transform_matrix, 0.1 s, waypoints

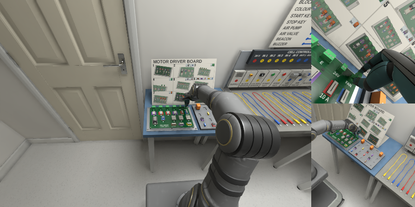R 556 -73 52, 2 -1 -100, 100 -9 2, 4, tips 13 27 104, 14 49 106, 6 38 53. Base. Camera 23 153 549, 74 -5 -67, -6 -100 0
matrix: 0.092 0.996 0.016 0.556 0.996 -0.092 -0.013 -0.073 -0.011 0.017 -1.000 0.052; gripper: 0.004; thumb: 0.013 0.027 0.104; index: 0.014 0.049 0.106; middle: 0.006 0.038 0.053
base: 0.000 0.000 0.000

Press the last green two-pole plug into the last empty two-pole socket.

matrix: 0.095 0.995 0.015 0.557 0.995 -0.095 -0.015 -0.073 -0.014 0.017 -1.000 0.043; gripper: 0.000; thumb: 0.015 0.041 0.099; index: 0.016 0.035 0.100; middle: 0.005 0.038 0.053
